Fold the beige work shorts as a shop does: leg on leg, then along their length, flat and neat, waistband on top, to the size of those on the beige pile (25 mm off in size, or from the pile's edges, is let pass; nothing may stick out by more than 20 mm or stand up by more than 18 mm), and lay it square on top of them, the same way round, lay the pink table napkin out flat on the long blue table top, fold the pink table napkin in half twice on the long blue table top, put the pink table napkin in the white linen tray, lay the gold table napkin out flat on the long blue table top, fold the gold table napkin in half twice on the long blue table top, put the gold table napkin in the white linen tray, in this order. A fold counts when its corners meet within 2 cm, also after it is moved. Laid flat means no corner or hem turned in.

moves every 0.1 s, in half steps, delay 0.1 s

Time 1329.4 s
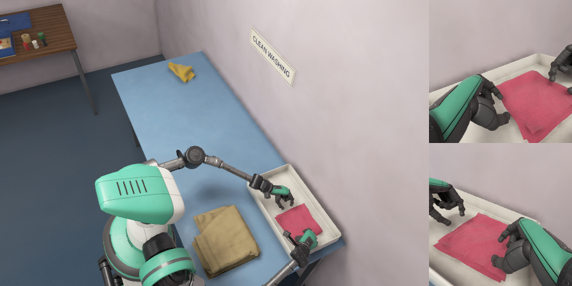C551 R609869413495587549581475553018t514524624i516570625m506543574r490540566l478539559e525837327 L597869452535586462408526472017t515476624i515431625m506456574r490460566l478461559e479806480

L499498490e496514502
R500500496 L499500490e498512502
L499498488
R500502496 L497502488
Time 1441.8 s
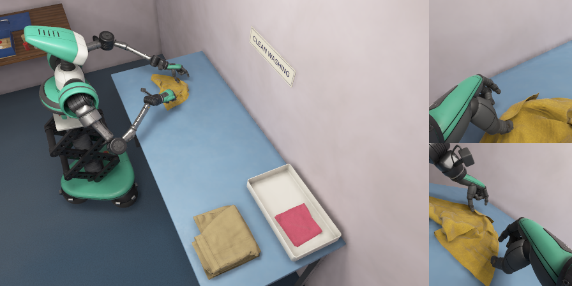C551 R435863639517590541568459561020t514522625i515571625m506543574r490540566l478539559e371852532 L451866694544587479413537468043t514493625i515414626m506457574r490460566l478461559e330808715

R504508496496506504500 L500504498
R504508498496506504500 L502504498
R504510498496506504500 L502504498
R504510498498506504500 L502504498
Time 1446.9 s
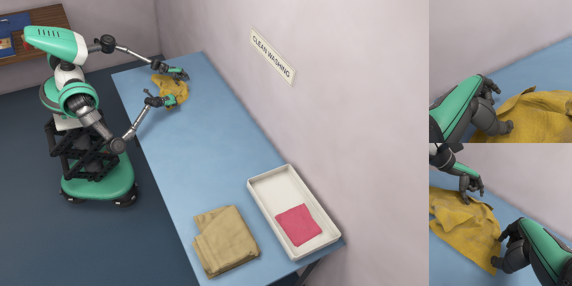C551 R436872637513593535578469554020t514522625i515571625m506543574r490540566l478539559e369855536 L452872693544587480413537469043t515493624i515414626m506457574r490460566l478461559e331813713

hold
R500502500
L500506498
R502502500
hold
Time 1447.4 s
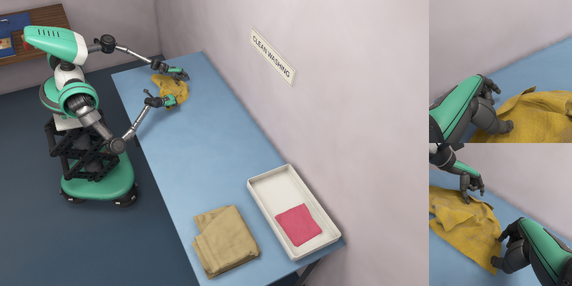C551 R436873637513593535578469554020t514522625i515571625m506543574r490540566l478539559e369855536 L452872693544587480413537469042t515492625i515414626m506457574r490460566l478461559e331812713

hold
L502504500
hold
Lt500503499
L500506498
R500500502
R500502500 L500504500
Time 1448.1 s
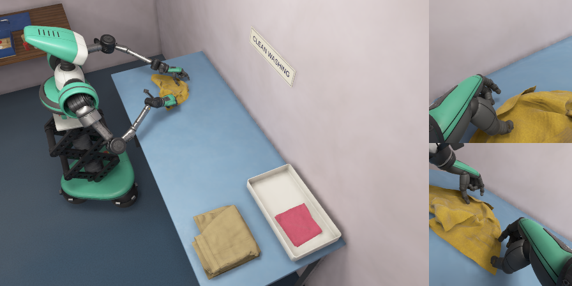C551 R436873637513593535578469554020t514522625i515571625m506543574r490540566l478539559e369855536 L452872693544587480413537469043t515493624i515414626m506457574r490460566l478461559e331813713

R500502500 Lt500503500
R500502500
R500502500
R500502500 Lt500503500
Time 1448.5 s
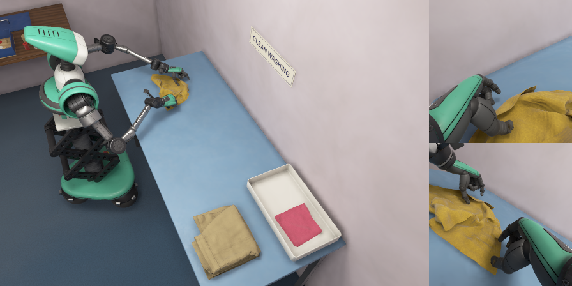C551 R436873637513593535578469554020t514522625i515571625m506543574r490540566l478539559e369856536 L452872693544587480413537469043t515493624i515414626m506457574r490460566l478461559e331813713

hold
L500506498
Lt500503501
L500504498t501503501
hold
R500502500 Lt502504500
R500502500
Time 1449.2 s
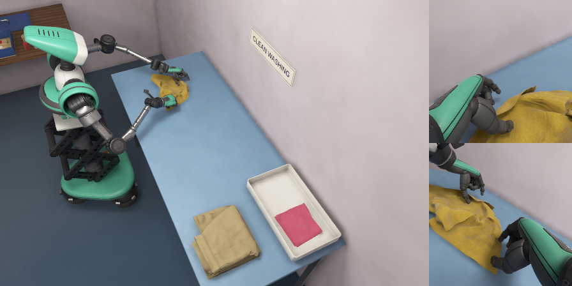C551 R436874637513593535578469554020t514522625i515571625m506543574r490540566l478539559e369856536 L452872693544587480413537469042t515493625i515414626m506457574r490460566l478461559e331813713

hold
R500502500
hold
R500502500 Lt502504499
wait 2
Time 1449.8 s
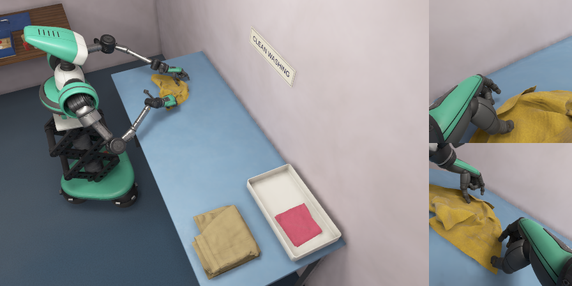C551 R436874637513593535578469554020t514522625i515571625m506543574r490540566l478539559e368856536 L452872693544587480413537469043t516493625i515414626m506457574r490460566l478461559e331813713

Rt501500499 Lt501504500
hold
L500506500
R500502500 Lt501503500
Rt500500501 L500504498
hold
R502502500 L502504498t500503500
Rt500499500
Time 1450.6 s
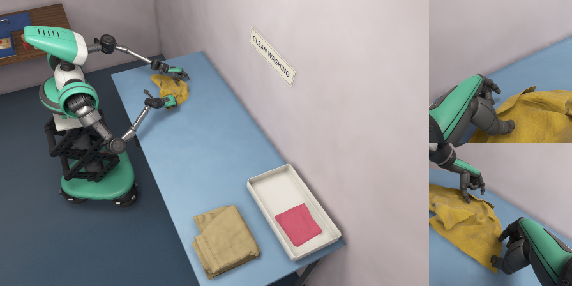C551 R436874637513593535578469554019t515523624i515571625m506543574r490540566l478539559e368856536 L452872693544587480413537469043t518494624i515414626m506457574r490460566l478461559e331813713

Lt500502500
Rt499498500
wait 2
R500502498
R499502492t499497500 Lt500501500
R499502486
R499502484
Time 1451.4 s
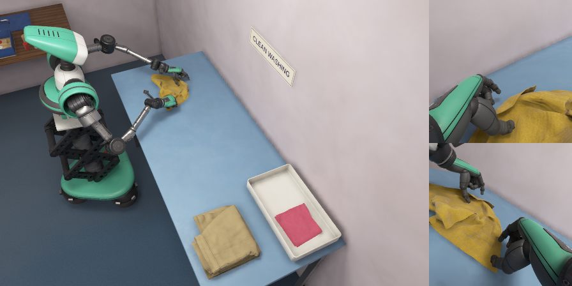C551 R436874636513593535578469554019t516523624i515571625m506543574r490540566l478539559e368856535 L452872693544587480413537469043t517494624i515414626m506457574r490460566l478461559e331813713

R499502484t498497501
R499502486
R497502486 Lt501501500
R497504486t498496501
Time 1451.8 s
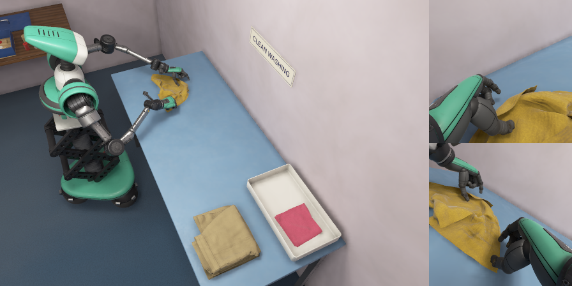C551 R435874633513593535578469554019t515523624i515571625m506543574r490540566l478539559e367855532 L452872693544587480413537469043t517493624i515414626m506457574r490460566l478461559e331813713

R499502484
R499502484t498495500 Lt500500501
R499504484t498495500 L502506500
R499504486t498495500
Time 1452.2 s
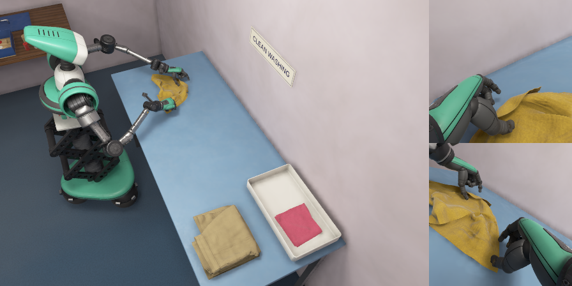C551 R435874630513593535578469554019t515523625i515571625m506543574r490540566l478539559e366854529 L452872693544587480413537469043t517493624i515414626m506457574r490460566l478461559e331813713

R499502486 L502506500
R499502486 Lt500501500
R499504484
R499504484 Lt500501499
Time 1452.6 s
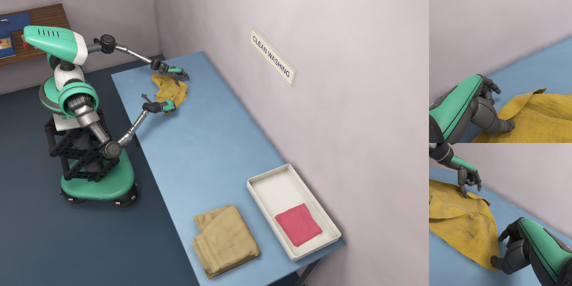C551 R434874627513593535578469554020t515522624i515571625m506543574r490540566l478539559e365853526 L452872693544587480412537469043t518493625i515414626m506457574r490460566l478461559e331813713

R499502484 L502504498
R499502486
R499502486 L502504500
R499502484
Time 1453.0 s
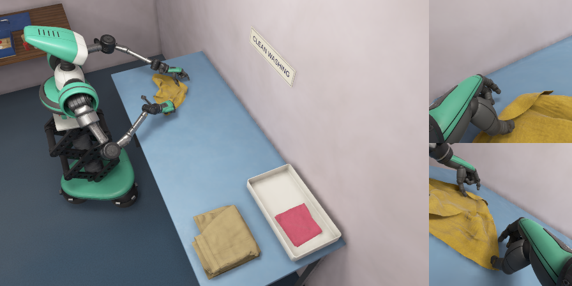C551 R434874624513593535578469554020t515522624i515571625m506543574r490540566l478539559e364851523 L452872693544587480412537469043t518493624i515414626m506457574r490460566l478461559e331813713

R497502484
R497502484
R499502486 L500506500
R499502486 Lt499500500
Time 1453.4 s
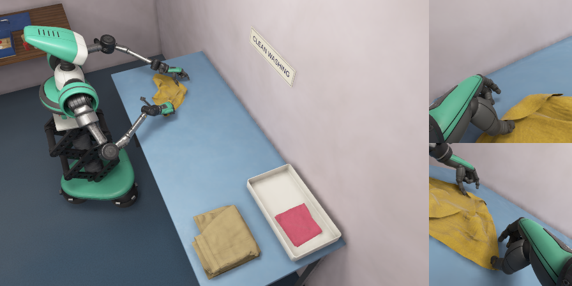C551 R433874621513593535578469554021t515522624i515571625m506543574r490540566l478539559e363850520 L452873693544587480413537469043t518493624i515414626m506457574r490460566l478461559e331813713

R499502488t499497500 L502504500
L502504500
hold
hold
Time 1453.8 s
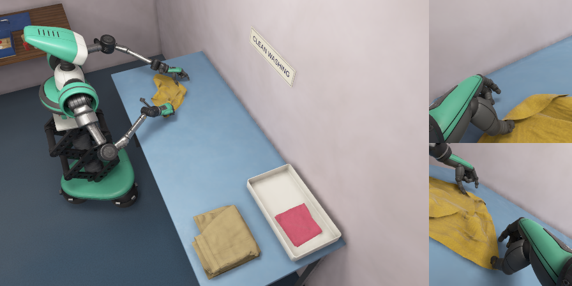C551 R433874619513593535578469554021t515521624i515571625m506543574r490540566l478539559e362849518 L452873693544587480412537469043t518493624i515414626m506457574r490460566l478461559e331813713

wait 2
Rt499498501
Lt500500501
R500504500
hold
L502506500
R502502502
Lt499501500
Rt500498500
